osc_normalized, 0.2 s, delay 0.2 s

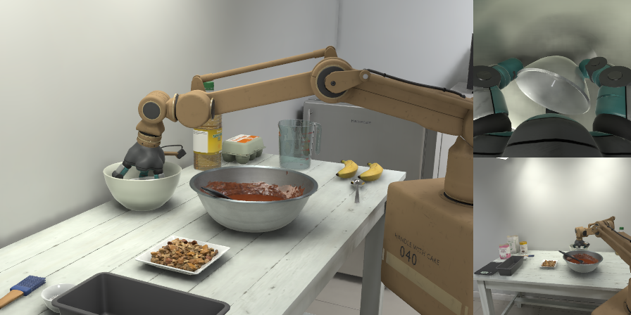R 765 -384 50, 17 -18 -97, 32 94 -12, 81, tips 0 -51 119, 42 24 120, -46 26 119. Camera 1008 1112 509, -31 -92 -25, -95 32 2

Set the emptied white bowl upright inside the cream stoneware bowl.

[-0.014, 0.013, 0.035, 0.000, 0.000, 0.000, -0.27, 0.000, -0.019, 0.001, 0.012, 0.008, -0.002, -0.014, 0.008, -0.003]
